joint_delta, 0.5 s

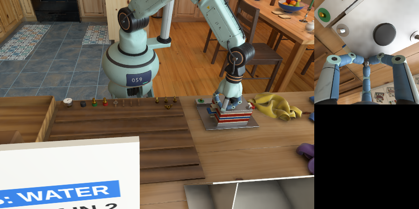R joints -23 40 86 -4 48 12, 510 223 98, 0 0 -100, 97 23 0, 15, tips 0 -16 132, 13 7 132, -14 8 131. Torso joints 278. Base. Camera 1040 -329 681, -70 32 -63, 38 92 5

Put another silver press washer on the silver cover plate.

R500500500500500500510t500494500i505503500m495503500 B500500500
